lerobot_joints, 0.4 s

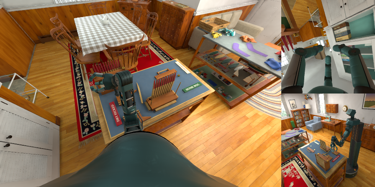R joints -13 29 124 26 -108 -77, 488 280 1151, 10 95 -28, -65 28 71, 32, tips 0 -25 153, 21 12 152, -21 12 152. Torso joints 698. Base. Camera 104 1 1583, 59 1 -81, 1 -100 0
{"j1.pos": -13.4, "j2.pos": 28.9, "j3.pos": 123.8, "j4.pos": 26.2, "j5.pos": -108.5, "j6.pos": -77.0, "grip.pos": 22, "thumb_x.pos": 0.0, "thumb_y.pos": -24.7, "thumb_z.pos": 152.5, "index_x.pos": 21.0, "index_y.pos": 12.1, "index_z.pos": 152.1, "middle_x.pos": -20.5, "middle_y.pos": 11.9, "middle_z.pos": 152.4, "t1.pos": 697.6, "forward.pos": 0.0, "left.pos": 0.0, "turn_left.pos": 0.0}

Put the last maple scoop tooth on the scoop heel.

{"j1.pos": -6.2, "j2.pos": 36.8, "j3.pos": 107.0, "j4.pos": 18.9, "j5.pos": -108.9, "j6.pos": -105.5, "grip.pos": 22, "thumb_x.pos": 0.0, "thumb_y.pos": -24.1, "thumb_z.pos": 153.1, "index_x.pos": 21.3, "index_y.pos": 11.8, "index_z.pos": 152.0, "middle_x.pos": -20.2, "middle_y.pos": 12.2, "middle_z.pos": 152.4, "t1.pos": 697.6, "forward.pos": 0.0, "left.pos": 0.0, "turn_left.pos": 0.0}
